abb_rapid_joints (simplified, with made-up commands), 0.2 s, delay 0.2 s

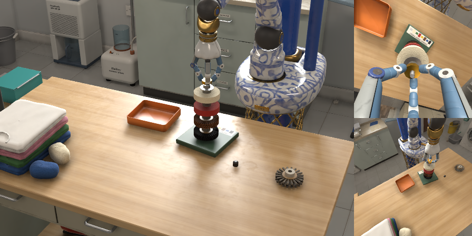R joints 5 14 -9 98 2 69 -96, 479 -93 259, 0 0 -100, 14 99 0, 27, tips 0 -24 145, 18 12 145, -16 11 145. Torso joints 574. Base. Camera 2023 522 1105, -77 -37 -52, -42 91 -2
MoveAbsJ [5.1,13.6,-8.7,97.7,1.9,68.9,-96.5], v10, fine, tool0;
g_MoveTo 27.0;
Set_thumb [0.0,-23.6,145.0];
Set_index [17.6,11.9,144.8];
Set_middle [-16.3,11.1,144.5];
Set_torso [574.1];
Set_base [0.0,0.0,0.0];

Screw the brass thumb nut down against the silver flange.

MoveAbsJ [0.2,13.6,-14.6,97.8,3.3,69.1,-46.3], v150, fine, tool0;
g_MoveTo 12.4;
Set_thumb [0.0,-4.8,136.1];
Set_index [-4.7,-2.3,130.0];
Set_middle [5.8,-3.8,130.4];
